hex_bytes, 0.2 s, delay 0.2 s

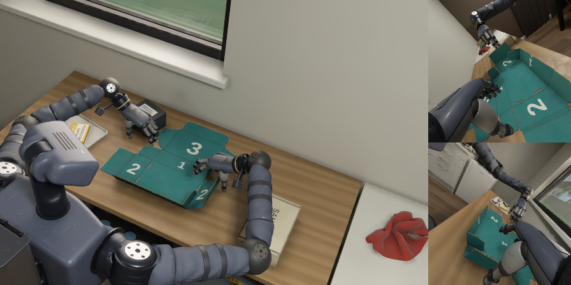R 87 1242 1086, -23 97 12, -86 -26 45, 96, tips 15 -12 123, 24 103 125, 6 106 125, -10 40 66, -21 39 59. L -165 1273 1294, 13 99 -5, -91 14 40, 75, tips 15 -1 125, 20 -93 126, 4 -88 124, -12 -91 121, -28 -94 107. Base. Camera 2160, 6 70 71, 100 -8 0

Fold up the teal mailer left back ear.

8008008008008008000008008008008008008008008008008008008008008008008008008008008008004368008117FA7F57EE7FA8098297398088436DD8108AE656800800800
